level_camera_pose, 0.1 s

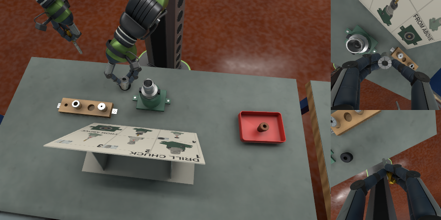R -360 548 520, -11 99 5, -88 -12 46, 0, tips 0 -7 145, 12 6 146, -12 11 147. L -157 564 347, -14 96 -23, -85 -23 -47, 24, tips 0 20 145, 12 -20 146, -12 -21 146. Base. Camera 762, -3 93 38, 100 3 0
R410637380489599505412488546000t500500500i500500500m500500500 L461641337486596477415477453024t500500500i500500500m500500500 B500500500

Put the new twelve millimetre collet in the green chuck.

Rt500505497i500497499m500495499 L475638339497600493413494451009t500486495i500509497m500512496
